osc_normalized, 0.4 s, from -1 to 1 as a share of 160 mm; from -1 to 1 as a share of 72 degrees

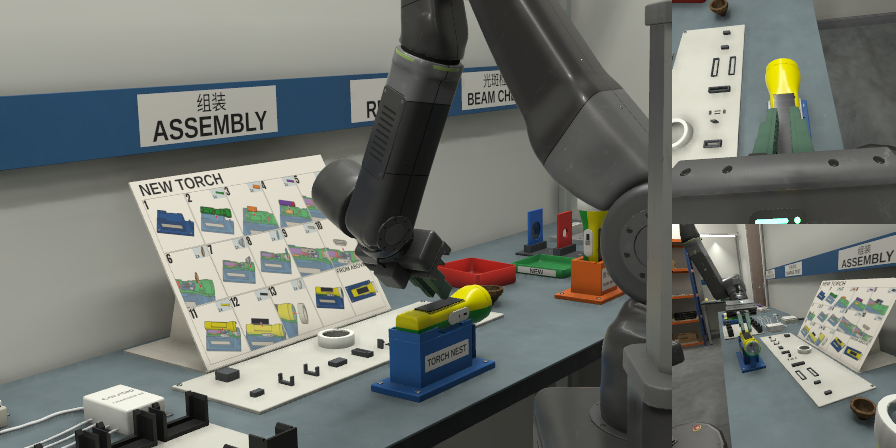R 426 237 925, 62 -44 -65, -58 -82 0, 12. Base. Camera -919 222 1240, 98 11 -16, 10 -99 -4

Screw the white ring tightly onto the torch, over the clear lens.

[-0.005, 0.001, 0.123, 0.000, 0.000, 0.000, 0.78, 0.000, 0.000, 0.000]
